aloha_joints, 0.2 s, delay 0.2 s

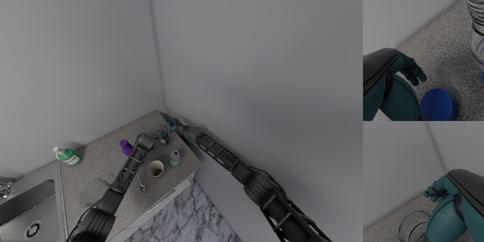R joints 43 17 -53 66 49 -21 63, 700 18 169, 16 84 -51, 98 -18 0, 96, tips 15 -12 123, 21 106 124, 4 106 125, -12 107 122. L joints 35 8 -36 65 -6 -71 61, 665 159 58, 0 0 -100, -88 -47 0, 77, tips 15 0 125, 24 -91 125, 6 -93 125, -10 -40 66. Torso joints 639. Base. Camera 235 -12 807, 62 -10 -78, -15 -99 0
[0.618, 0.143, -0.632, 1.134, -0.106, -1.243, 1.062, 0.80, 0.015, 0.000, 0.125, 0.024, -0.091, 0.125, 0.006, -0.093, 0.125, -0.010, -0.040, 0.066, 0.746, 0.298, -0.921, 1.157, 0.857, -0.360, 1.094, 1.00, 0.015, -0.012, 0.123, 0.021, 0.106, 0.124, 0.004, 0.106, 0.125, -0.012, 0.107, 0.122, 0.639, 0.000, 0.000, 0.000]

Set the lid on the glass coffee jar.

[0.618, 0.123, -0.640, 1.063, -0.126, -1.184, 1.085, 0.65, 0.015, -0.007, 0.125, 0.024, -0.081, 0.125, 0.006, -0.085, 0.125, -0.010, -0.040, 0.066, 0.844, 0.223, -1.181, 0.896, 1.430, -0.115, 0.703, 1.00, 0.015, -0.012, 0.123, 0.021, 0.106, 0.124, 0.004, 0.107, 0.125, -0.012, 0.107, 0.121, 0.639, 0.000, 0.000, 0.000]
